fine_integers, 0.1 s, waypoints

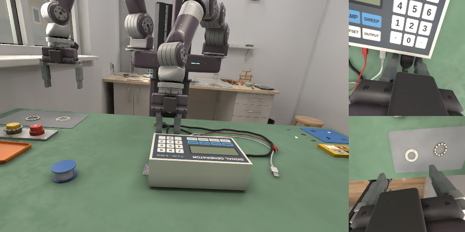R 302 -445 135, 0 0 -100, 0 -100 0, 94. L 550 -98 45, 21 -2 -98, -12 -99 0, 37. Camera 1002 -168 266, -93 17 -32, 16 98 8
30164,-44508,13541,-31402,-5,32,9400,54957,-9806,4501,31111,-1875,3266,3694

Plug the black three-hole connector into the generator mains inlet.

30116,-44435,13507,-31412,-4,18,9400,54979,-9804,4491,31099,-1868,3354,3694
